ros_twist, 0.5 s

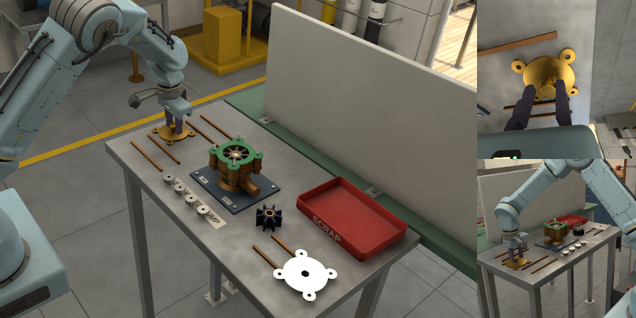R 579 111 28, 0 0 -100, 0 100 0, 34. Base. Camera 31 -811 717, 52 60 -60, 78 -63 4

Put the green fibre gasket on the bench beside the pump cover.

twist: {linear: {x: -0.001, y: 0.005, z: 0.121}, angular: {x: 0.00, y: 0.00, z: 0.00}}
gripper: {position: 0.034}
cmd_vel: {linear: {x: 0.000, y: 0.000}, angular: {z: 0.000}}
